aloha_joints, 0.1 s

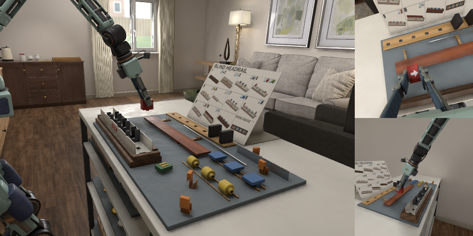R joints 3 32 -28 111 58 24 -64, 562 -219 127, 43 -8 -90, -18 -98 0, 29. Torso joints 394. Base. Camera -3 -1137 371, 60 75 -28, 79 -62 2
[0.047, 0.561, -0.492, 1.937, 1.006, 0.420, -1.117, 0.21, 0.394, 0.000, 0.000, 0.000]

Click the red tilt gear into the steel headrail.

[-0.007, 0.426, -0.476, 2.131, 1.008, 0.332, -1.129, 0.01, 0.394, 0.000, 0.000, 0.000]
